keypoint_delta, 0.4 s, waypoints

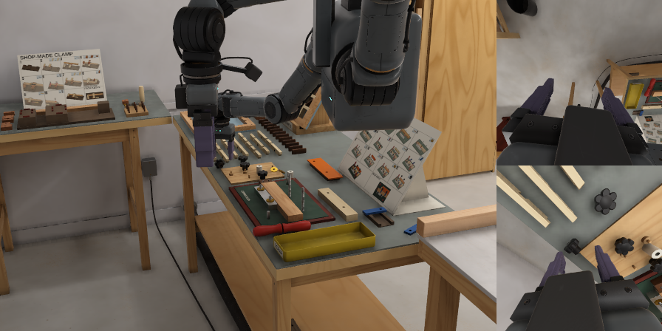R -119 826 2225, 0 100 1, 96 0 -27, 58. L -83 370 1029, 0 100 0, -3 0 100, 94. Base. Camera 883, -1 36 93, 100 2 0

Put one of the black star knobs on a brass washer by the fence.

R496501503502500455500499545 L500500500 B500500500
